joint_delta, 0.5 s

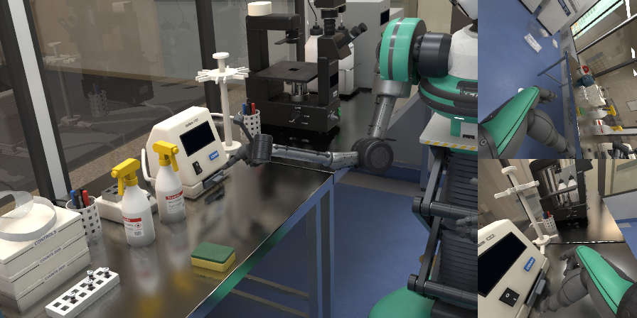R joints 29 1 41 93 -76 -100 138, 305 -621 114, -1 -79 -61, -100 1 0, 63, tips 16 -6 124, 15 100 126, 6 44 74, -10 40 66, -21 39 60. L joints 15 26 -6 115 74 -59 63, 501 76 221, -5 -99 -13, -93 -1 38, 96, tips 15 12 123, 21 -106 124, 4 -106 125, -13 -107 122, -28 -104 102. Torso joints 228. Camera 1524 229 764, -75 -52 -40, -54 84 -8

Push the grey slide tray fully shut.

R501498497504495495497501t500500500i500501500m500500500r500500500l500500500
